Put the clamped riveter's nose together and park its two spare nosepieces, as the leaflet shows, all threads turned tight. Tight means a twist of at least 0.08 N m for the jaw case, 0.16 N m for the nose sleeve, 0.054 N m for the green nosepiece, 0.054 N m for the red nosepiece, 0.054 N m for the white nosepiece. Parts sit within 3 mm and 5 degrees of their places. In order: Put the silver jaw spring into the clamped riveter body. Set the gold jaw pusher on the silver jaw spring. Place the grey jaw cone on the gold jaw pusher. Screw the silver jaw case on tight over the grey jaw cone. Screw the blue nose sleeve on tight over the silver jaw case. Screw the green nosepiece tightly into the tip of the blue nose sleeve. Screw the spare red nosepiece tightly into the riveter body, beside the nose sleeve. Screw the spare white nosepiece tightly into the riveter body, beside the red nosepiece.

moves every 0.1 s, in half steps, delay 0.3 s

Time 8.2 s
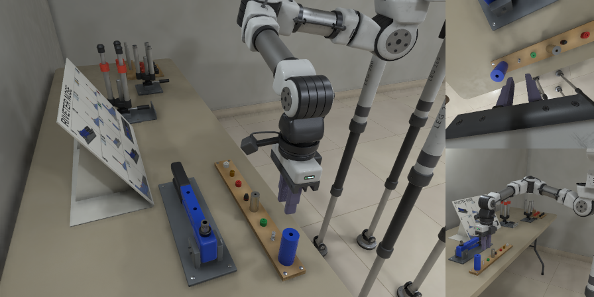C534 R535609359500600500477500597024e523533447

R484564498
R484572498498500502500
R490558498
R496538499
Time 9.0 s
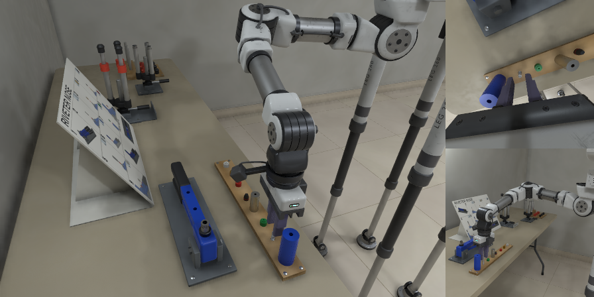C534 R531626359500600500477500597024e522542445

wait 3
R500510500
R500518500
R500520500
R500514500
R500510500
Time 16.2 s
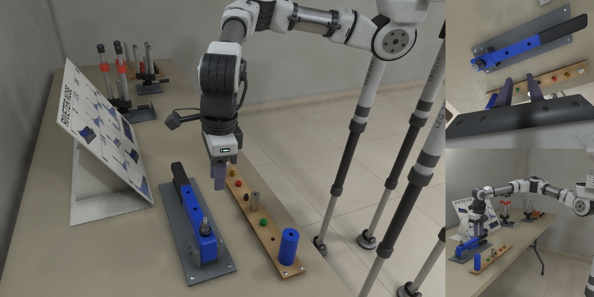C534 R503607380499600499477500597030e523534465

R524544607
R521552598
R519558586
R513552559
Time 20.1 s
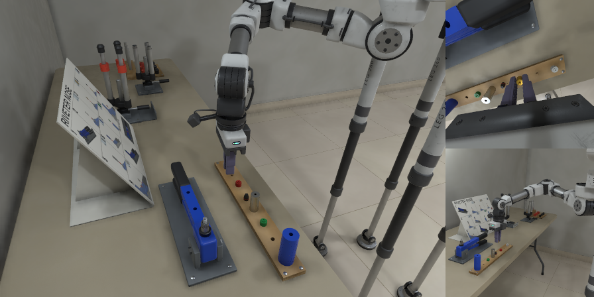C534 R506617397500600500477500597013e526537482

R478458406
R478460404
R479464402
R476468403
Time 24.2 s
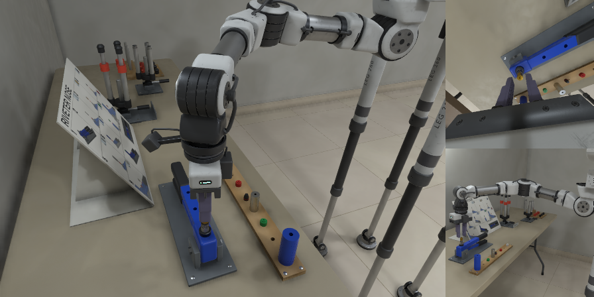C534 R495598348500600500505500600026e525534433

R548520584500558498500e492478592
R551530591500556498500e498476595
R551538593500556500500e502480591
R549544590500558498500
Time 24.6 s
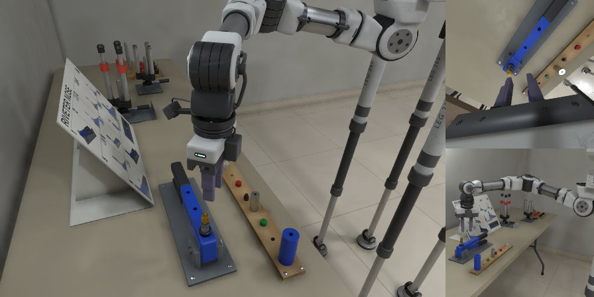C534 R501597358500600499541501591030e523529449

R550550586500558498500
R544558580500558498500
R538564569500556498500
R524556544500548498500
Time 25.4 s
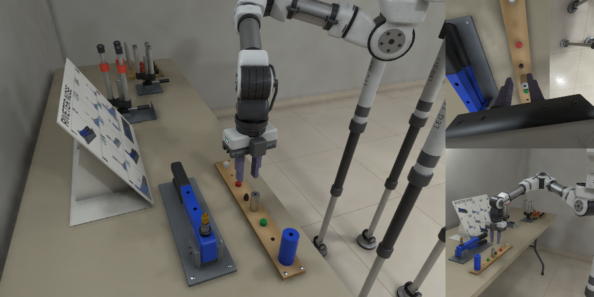C534 R518617389500600499593500536030e525528474

hold
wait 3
R500530500
R500556500
R500558500
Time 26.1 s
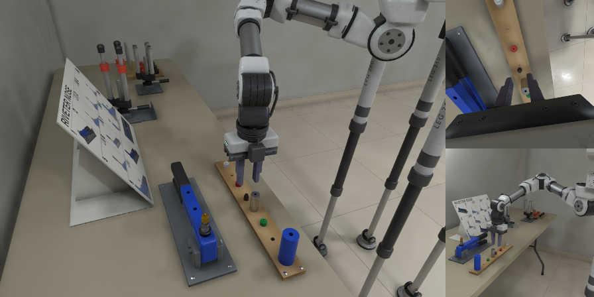C534 R519619390500600500595500530030e525528474

R500538500
R500528500
R500524500
R500518500
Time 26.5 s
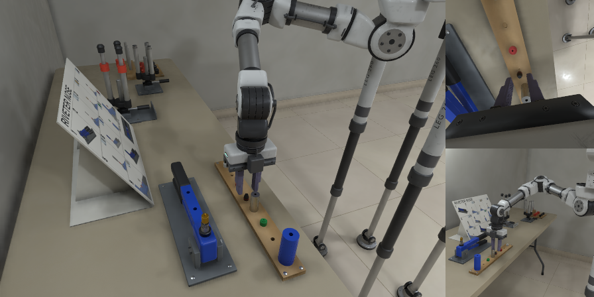C534 R519628390500600500595500530030e524534472

R500508500
R500502500
hold
R500500500500500500477
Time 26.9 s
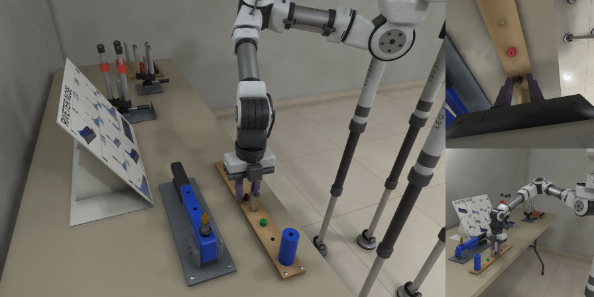C534 R519633390500600500595500530030e523536472

hold
hold
hold
hold
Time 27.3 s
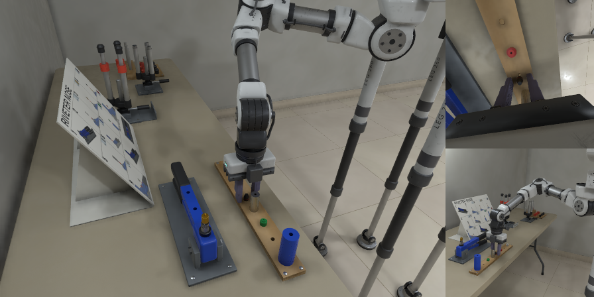C534 R519633390500600500595500530022e523536472

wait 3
R500484500
R500466500
R500444500
R498430498
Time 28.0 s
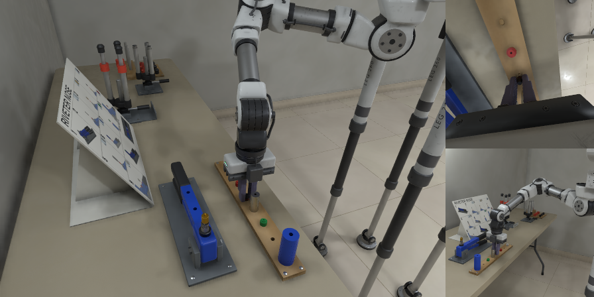C534 R519632390500600500595500530012e523535472

R490430484
R483440465
R470444443
R459444427
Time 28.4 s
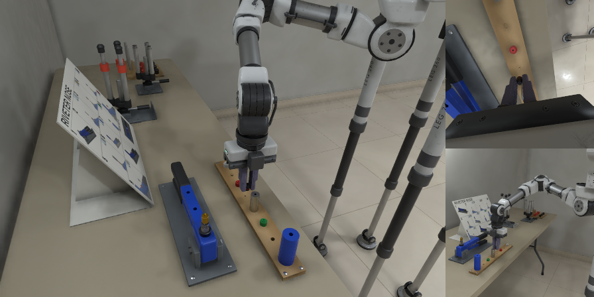C534 R518619388500600500595500530012e525528473

R454444416
R452448414
R451452412
R451458412
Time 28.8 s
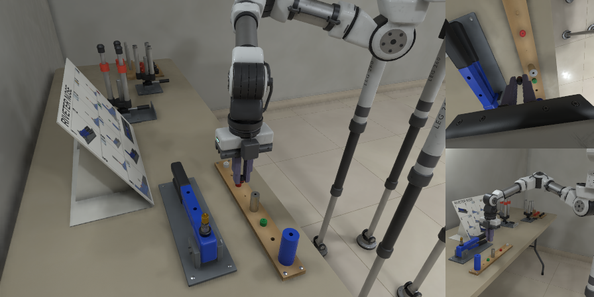C534 R511608377501600500595499530012e524526461

R451472412
R452488416
R467508440
R480522469
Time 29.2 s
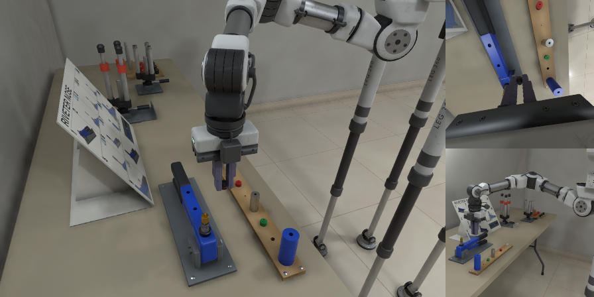C534 R501599358501600500595499530012e525528442

R491520491
hold
hold
hold
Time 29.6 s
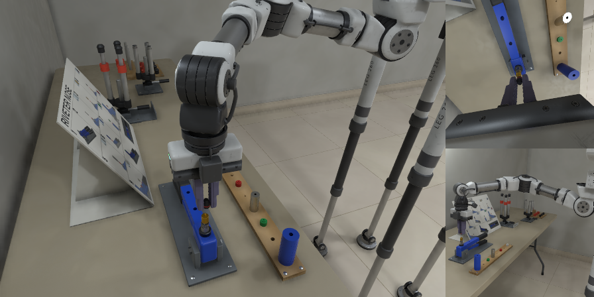C534 R495601348500600500595500530012e526532432

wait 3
R500506500
R500510500
R500512500
R500512500
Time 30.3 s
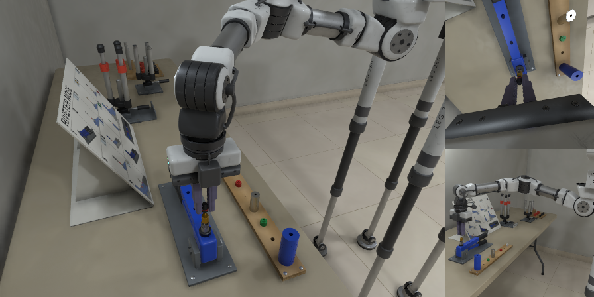C534 R495601348500600500595500530012e526532432

R500510500
R500510500
hold
R500504500
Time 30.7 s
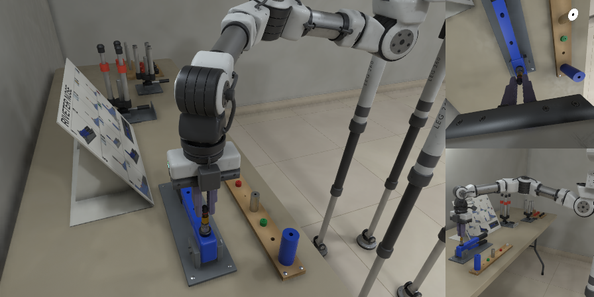C534 R495604348500600500595500530012e526533432

hold
hold
hold
R500500500500500500513
hold
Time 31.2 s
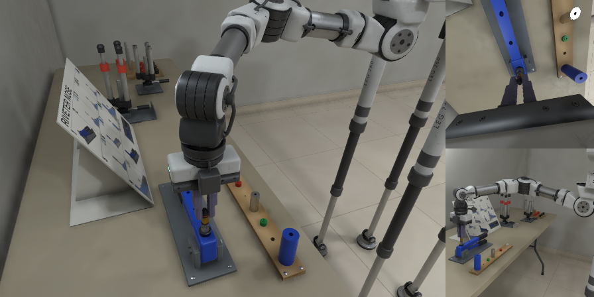C534 R495605348500600500595500530012e526534432

hold
hold
hold
hold
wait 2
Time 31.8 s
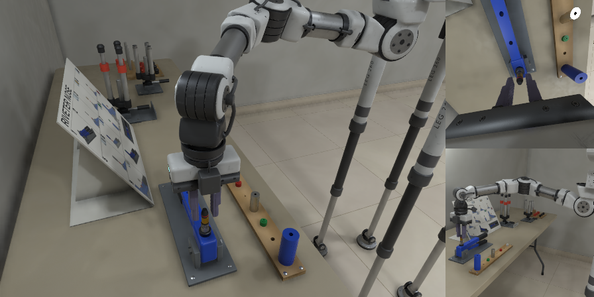C534 R495605348500600500595500530025e526534432

R500486500500490500500
R500468500500478500500
R500450500500468500500
R502442502500462500512
R512458514500460500500
R526484530500458500500
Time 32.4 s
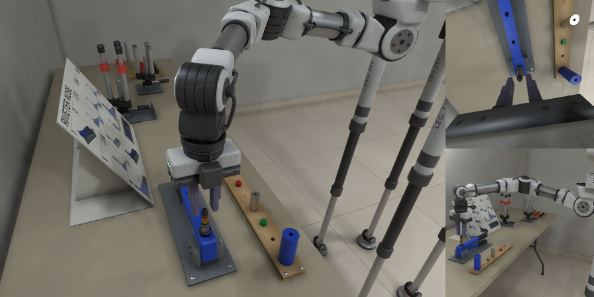C534 R495599348500600500590500543025e526531432

R541512551500458500500
R553530565500458498500
R560542572500458498500
R560548574500458500500
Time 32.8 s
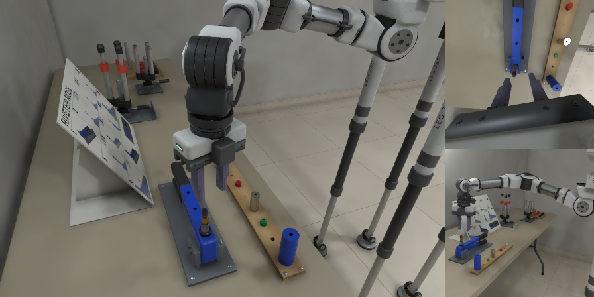C534 R501595355500600500571500570037e525528440

R560554572500460500500
R558556570500460498500
R553560565500458498500
R546562556500458498500
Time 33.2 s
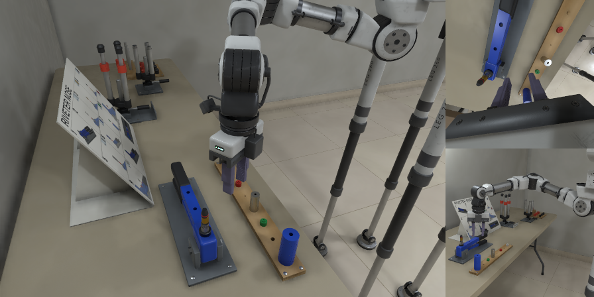C534 R514606370500600500547501588037e523529457

R533552537500466500500
R517538521500474500500
R507520507502486500500
hold
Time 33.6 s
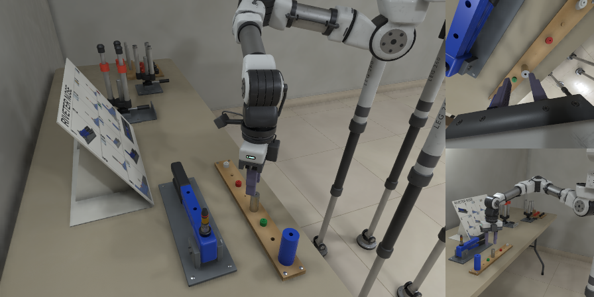C534 R522616380500600499524501597037e523534468

R498500500500500500500
hold
hold
hold
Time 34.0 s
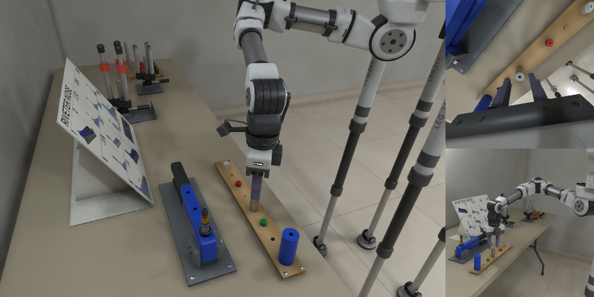C534 R523619381500600500517500599037e523535468

hold
R500512500
R500524500
R500532500
R500532500
R500524500
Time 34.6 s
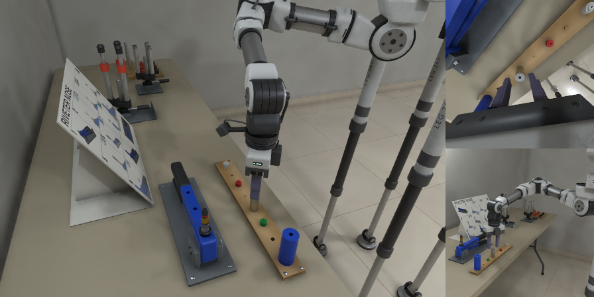C534 R523621381500600500517500598037e523536468

R500512500
hold
hold
R500500500500500500474
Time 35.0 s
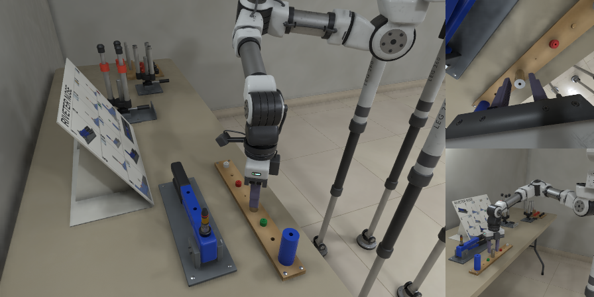C534 R523626381500600499517500598037e522539467

hold
hold
hold
hold
hold
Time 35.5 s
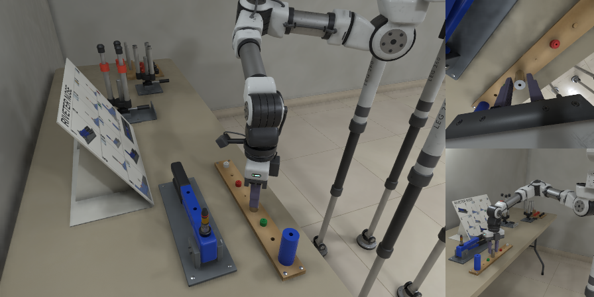C534 R523626381500600499517500598020e522539467

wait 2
R500484500500488500500
R498466498500474500500
R490450486500462500500
R478440472500456500500
R464430456500452500500
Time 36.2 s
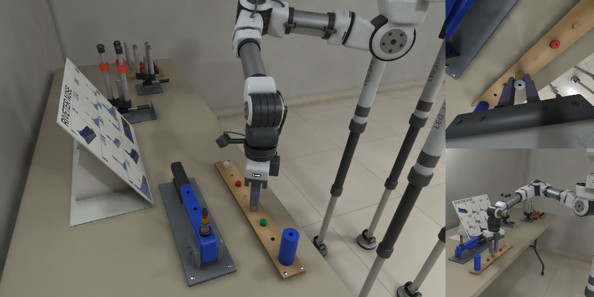C534 R523623381500600499509501600020e522537468

R454422444500452500500
R447422435500452500500
R445426433500452500500
R444430431500450502500
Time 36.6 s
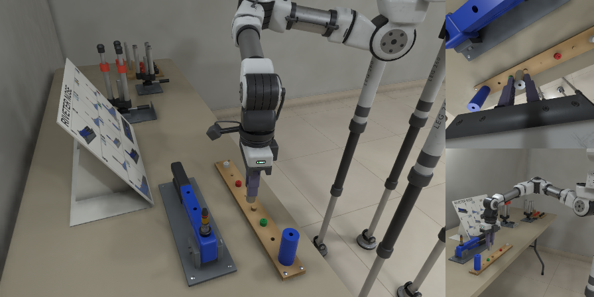C534 R517611374500600499480501598020e523533461

R442434430500450502500
R440446428500450502500
R444464433500452502500
R459492451500460502500
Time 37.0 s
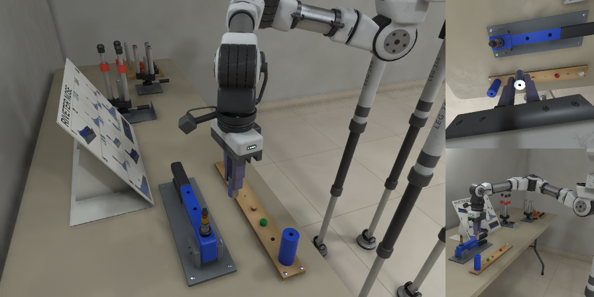C534 R504594358501600500444501583020e523530447

R478512474500468502500
R491516491500482500500
hold
hold
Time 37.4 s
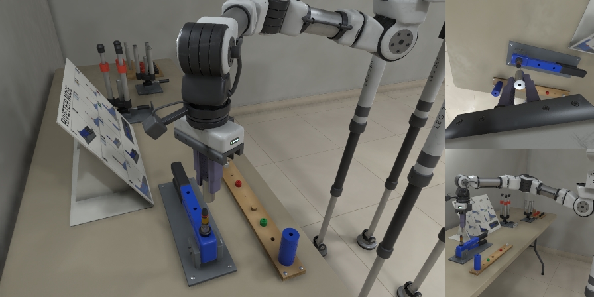C534 R496590348500600500424500565020e526532433

R500500502500500502500
hold
hold
hold
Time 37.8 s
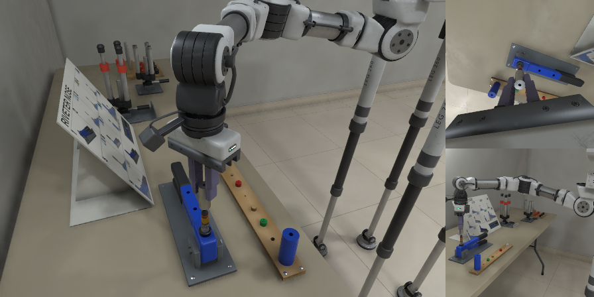C534 R495591347500600500420500560020e526533433

R498506500
R498514500
R500522500
R500524500
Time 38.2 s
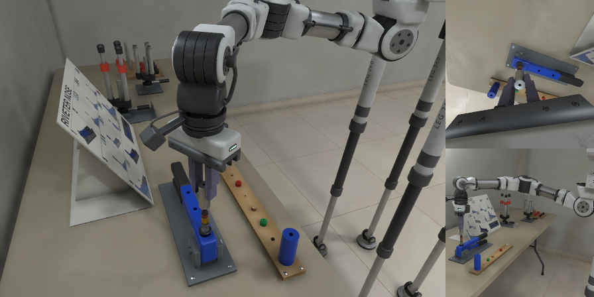C534 R495592348500600500420500560020e526533433

R500526500
R500528500
R500528500
R500524500500502500500
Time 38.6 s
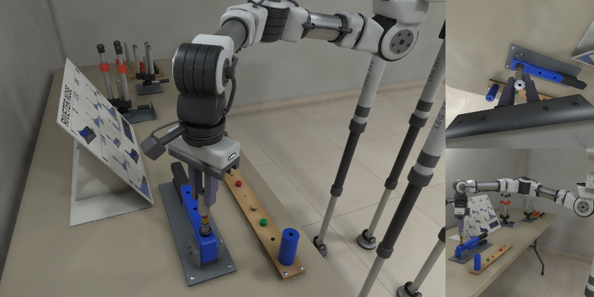C534 R495597348500600500420500560020e525535433

R500518500500514500500
R500512500500528500500
R500508500500550500500
R500506500500562500500
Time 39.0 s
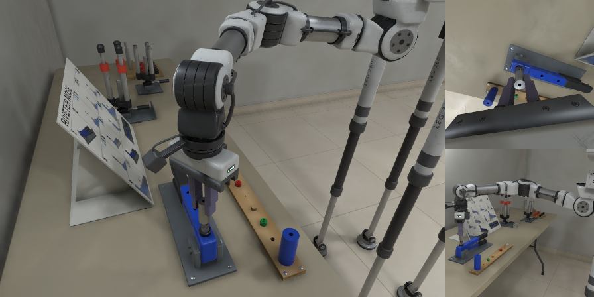C534 R495602348500600500423500563020e525538433

R500510500500544500500
R500512500500518500500
hold
hold
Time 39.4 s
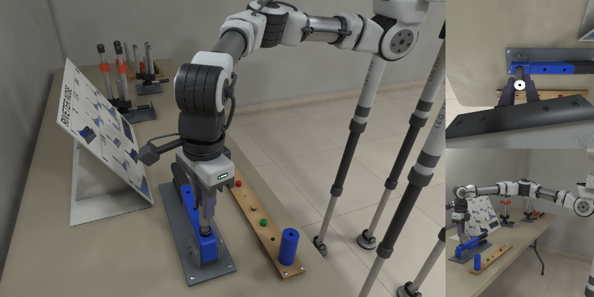C534 R495603348500600500448500586020e525538433

R498502500500550500500
R498502500500600500500
R500502500500622500500
R500502500500624500500
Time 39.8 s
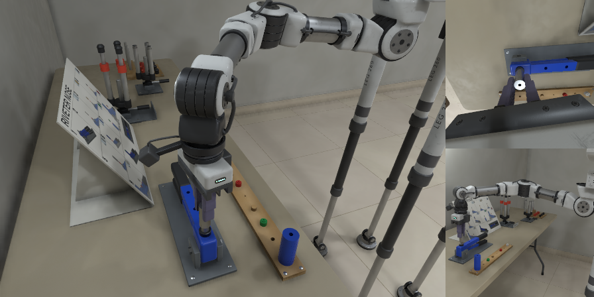C534 R495604348500600500471500596020e525538433

R500502500498624500500
R500502500498624500500e502482500
R498502500500624500500
R498502500500624500500
